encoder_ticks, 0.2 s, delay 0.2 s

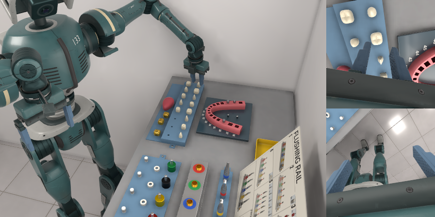R joints 126 54 -100 118 -62 98 -117, 358 -213 371, 0 0 -100, 0 -100 0, 110. L joints 73 105 -98 108 76 -66 -79, 261 573 99, 0 17 -99, 100 6 1, 34. Torso joints 500. Base. Camera 997 -460 923, -54 58 -62, 74 67 -3
3485,2667,912,3388,1340,3162,722,110,2874,3246,935,3277,2914,1294,1149,34,500,0,0,2048

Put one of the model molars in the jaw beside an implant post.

3484,2667,912,3389,1339,3161,723,110,2832,3318,878,3264,2899,1353,1309,34,500,0,0,2048
